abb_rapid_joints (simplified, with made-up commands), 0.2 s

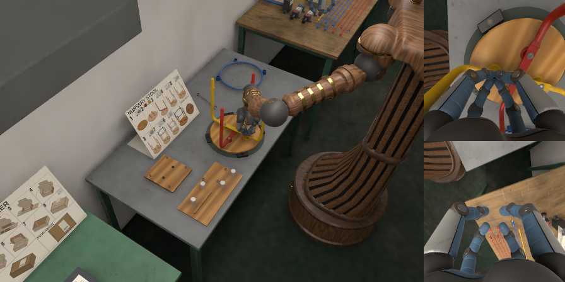R joints 83 87 -83 117 90 -98 98, 539 -486 388, 0 0 -100, 43 -90 0, 40, tips 0 -30 179, 30 0 179, 0 30 179, -29 0 178. L joints 64 84 -124 112 70 -61 -64, 542 347 73, -1 -1 -100, 49 87 -1, 7, tips 0 13 179, 13 0 179, 0 -13 180, -13 0 179. Torso joints 379. Base. Camera -42 1617 1579, 35 -55 -75, -84 -54 1
T_ROB_R: MoveAbsJ [83.3,86.5,-82.6,117.4,90.3,-98.0,98.4], v10, fine, tool0;
T_ROB_R: g_MoveTo 39.9;
T_ROB_R: Set_thumb [0.0,-29.8,178.6];
T_ROB_R: Set_index [30.0,-0.2,178.7];
T_ROB_R: Set_middle [-0.1,29.7,178.5];
T_ROB_R: Set_ring [-29.3,-0.1,178.5];
T_ROB_L: MoveAbsJ [63.6,84.1,-124.1,112.2,69.9,-61.3,-63.7], v10, fine, tool0;
T_ROB_L: g_MoveTo 6.8;
T_ROB_L: Set_thumb [0.0,13.2,179.4];
T_ROB_L: Set_index [12.8,0.3,179.4];
T_ROB_L: Set_middle [0.1,-13.2,179.7];
T_ROB_L: Set_ring [-12.6,-0.3,179.3];
Set_torso [378.5];
Set_base [0.0,0.0,0.0];

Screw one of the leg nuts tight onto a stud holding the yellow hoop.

T_ROB_R: MoveAbsJ [83.3,86.6,-82.5,117.4,90.5,-98.1,98.4], v10, fine, tool0;
T_ROB_R: g_MoveTo 40.0;
T_ROB_R: Set_index [30.1,-0.2,178.7];
T_ROB_R: Set_middle [-0.1,29.8,178.5];
T_ROB_R: Set_ring [-29.4,-0.1,178.4];
T_ROB_L: MoveAbsJ [65.5,81.2,-121.7,112.5,68.3,-64.7,-40.5], v60, fine, tool0;
T_ROB_L: g_MoveTo 3.9;
T_ROB_L: Set_thumb [0.0,11.9,178.2];
T_ROB_L: Set_index [12.7,-0.2,178.8];
T_ROB_L: Set_middle [-0.5,-12.5,179.4];
T_ROB_L: Set_ring [-11.8,-0.2,179.0];
Set_torso [376.7];
Set_base [0.0,0.2,0.0];
